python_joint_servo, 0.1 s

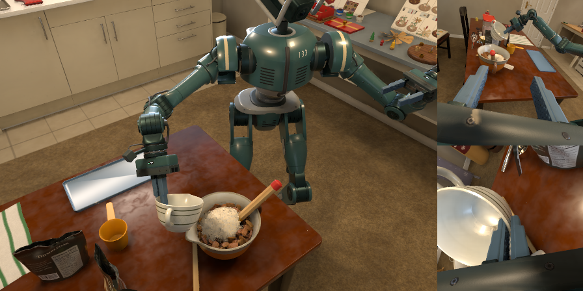R joints 58 52 -28 77 -119 76 35, 634 -440 223, 66 8 -75, -34 -86 -39, 4. L joints 39 45 10 105 -62 87 -31, 433 247 389, 25 -95 -17, -97 -25 0, 60. Torso joints 323. Base. Camera 1240 -327 922, -76 5 -65, 8 100 -1
right.servo_j([1.014, 0.915, -0.491, 1.340, -2.085, 1.326, 0.614])
right.gripper.move(0.004)
left.servo_j([0.687, 0.783, 0.168, 1.825, -1.083, 1.518, -0.543])
left.gripper.move(0.060)
torso.move(0.323)
base.move(0.000, 0.000, 0.000)

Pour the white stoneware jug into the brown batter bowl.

right.servo_j([1.150, 0.879, -0.540, 1.105, -2.064, 1.523, 0.614])
right.gripper.move(0.000)
left.servo_j([0.686, 0.783, 0.169, 1.825, -1.082, 1.519, -0.544])
